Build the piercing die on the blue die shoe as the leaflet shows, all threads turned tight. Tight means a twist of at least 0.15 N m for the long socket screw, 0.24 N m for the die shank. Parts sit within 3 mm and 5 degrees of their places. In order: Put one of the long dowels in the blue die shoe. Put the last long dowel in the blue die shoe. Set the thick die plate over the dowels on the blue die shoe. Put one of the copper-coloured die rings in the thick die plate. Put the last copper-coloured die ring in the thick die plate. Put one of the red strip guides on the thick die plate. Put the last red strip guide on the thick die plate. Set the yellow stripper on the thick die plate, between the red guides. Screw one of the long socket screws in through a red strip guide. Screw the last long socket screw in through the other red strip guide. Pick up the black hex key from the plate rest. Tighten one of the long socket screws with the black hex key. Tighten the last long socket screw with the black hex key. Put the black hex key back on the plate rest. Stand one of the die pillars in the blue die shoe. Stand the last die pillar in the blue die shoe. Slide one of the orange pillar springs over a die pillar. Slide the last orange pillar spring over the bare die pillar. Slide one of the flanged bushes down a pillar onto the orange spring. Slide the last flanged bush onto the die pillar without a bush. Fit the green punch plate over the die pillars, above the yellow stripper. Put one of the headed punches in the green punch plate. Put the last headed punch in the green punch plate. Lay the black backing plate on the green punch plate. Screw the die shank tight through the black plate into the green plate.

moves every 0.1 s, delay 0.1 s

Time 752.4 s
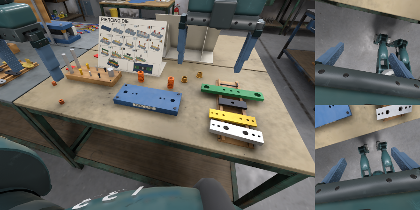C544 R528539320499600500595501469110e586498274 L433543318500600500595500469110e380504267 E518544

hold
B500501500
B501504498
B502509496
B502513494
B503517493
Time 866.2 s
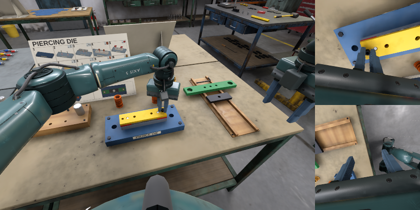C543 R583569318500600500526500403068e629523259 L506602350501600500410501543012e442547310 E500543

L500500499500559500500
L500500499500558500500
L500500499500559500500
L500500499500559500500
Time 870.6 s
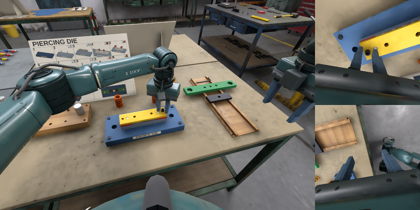C543 R583569318500600500526500403068e629523259 L506602350501600500400501502024e442548310 E500543

L500500500499442500500
L500500500499442500500
L500500500500442500500
L500500500500443501500
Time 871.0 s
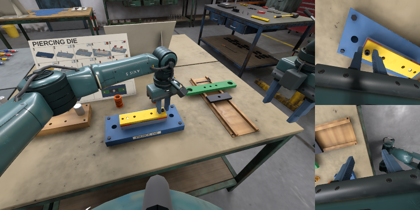C543 R583569318500600500526500403068e629523259 L506602350501600500424501435024e442549310 E500543

L500500500500442501500
L501500499500442500500
L500500499500442500500
L500500500500446500500
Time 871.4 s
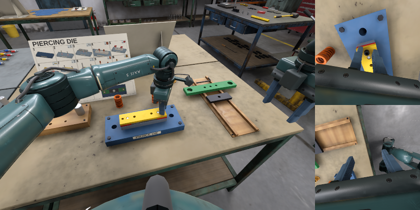C543 R583569318500600500526500403068e629523259 L506602350501600500498500400024e442550310 E500543

L500501501500465500500
L500501500
hold
hold
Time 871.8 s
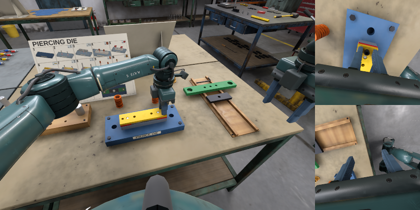C543 R583569318500600500526500403068e629523259 L506603350501600500529500404024e442551310 E500543

L500500500500500500477
hold
hold
hold
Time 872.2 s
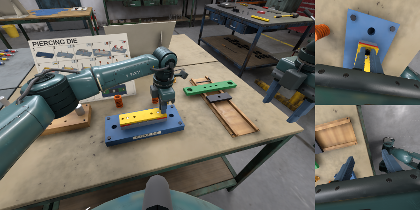C543 R583570318500600500526500403068e629523259 L506603350501600500529500404012e442551310 E500543

hold
hold
L501500499499504500500
L501500499499524500500
L501500499500545500500
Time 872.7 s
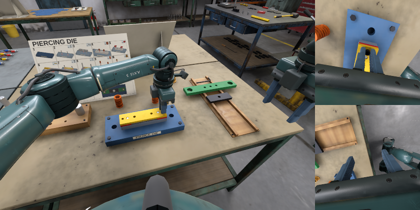C543 R583569318500600500526500403068e629523259 L506603351501600500516500401012e442551310 E500543

L500500499500556500500
L500500499500558500500
L500500499500559500500
L500500499500559500500
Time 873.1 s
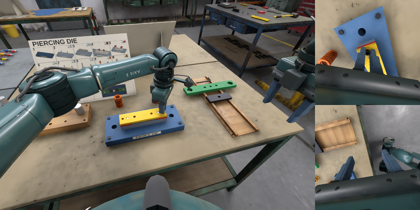C543 R583570318500600500526500403068e629523259 L506603350501600500448501415012e442549310 E500543

L500500499500558500500
L500500499500558500500
L500500499500559500500
L500500499500559500500
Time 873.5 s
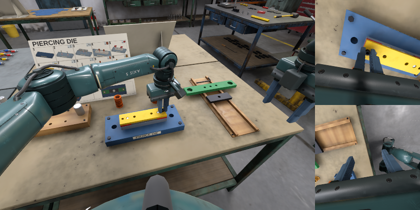C543 R583569318500600500526500403068e629523259 L506603350501600500400501492012e442548310 E500543

L500500499500559500500
L500500499500559500500
L500500499500558500500
L500500499500558500500
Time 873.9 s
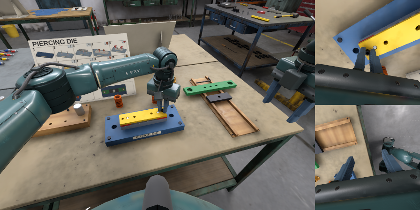C543 R583569318500600500526500403068e629523259 L506603350501600500421501561012e442547310 E500543

L500500499500559500500
L500500499500559500500
L500500499500558500500
L500500499500558500500
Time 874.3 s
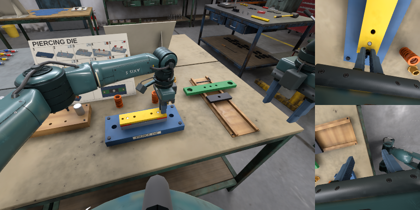C543 R583569318500600500526500403068e629523259 L506603350501600500492500600012e442546310 E500543

L500500499500559500500
L500500499500559500500
L500500499500559500500
L500500499500559500500
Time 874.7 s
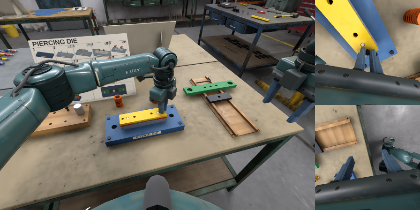C543 R583569318500600500526500403068e629523259 L506603350501600500576499565012e442546310 E500543

L500500499500558500500
L500500499500558500500
L500500499500558500500
L500500499500558500500
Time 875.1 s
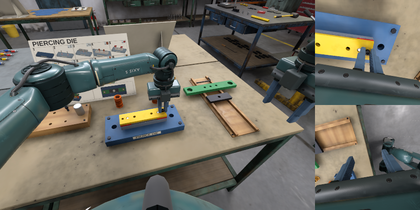C543 R583569318500600500526500403068e629523259 L506603350501600500600499498012e442545310 E500543

L500500499500559500500
L500500499500555500500
L500500499500535500500
L500500499499514500500
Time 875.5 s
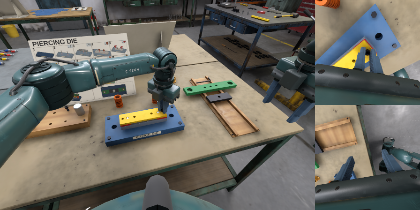C543 R583569318500600500526500403068e629523259 L506603350501600500569499428012e442545310 E500543

hold
hold
L500500499500500500512
hold
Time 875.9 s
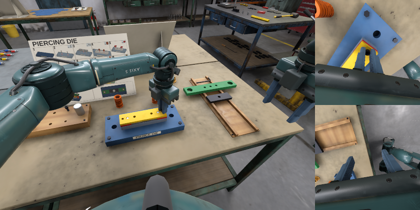C543 R583569318500600500526500403068e629523259 L506603350501600500565499424013e442545310 E500543

hold
L500500500
L500500500500496500500
L500500500500477500500
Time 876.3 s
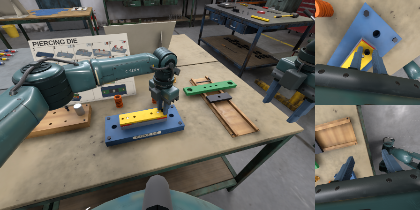C543 R583569318500600500526500403068e629523259 L506603350501600500566499425024e442545310 E500543

L500500500500456500500
L500500500500445500500
L500500500500442500500
L500500500500442500500
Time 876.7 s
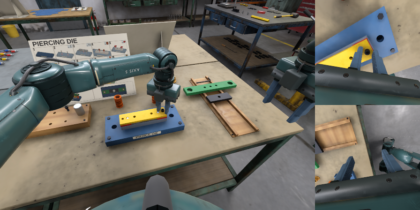C543 R583569318500600500526500403068e629523259 L506603350501600500597499477024e442545310 E500543

L500500500500442500500
L500500500500442500500
L500500500500442500500
L500500500500442499500
